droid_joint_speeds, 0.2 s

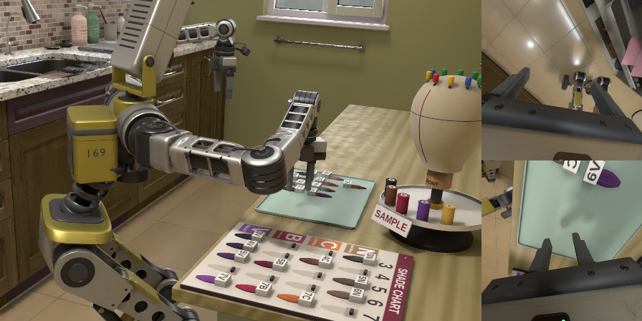R joints 92 59 -73 109 -83 107 -30, 405 -265 63, -1 -1 -100, 99 -14 -1, 38. L joints 148 57 -128 93 119 -102 29, 405 343 180, 0 0 -100, 0 -100 0, 110. Torso joints 222. Base. Camera -238 -1503 568, 35 89 -31, 94 -35 5

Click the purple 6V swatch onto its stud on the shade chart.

[-0.01, -0.59, -0.17, -0.53, -0.18, -0.17, -1.73, 0.65, -0.02, 0.01, -0.01, 0.03, -0.01, 0.03, 0.01, 0.00, 0.013, 0.000, 0.000, 0.00]
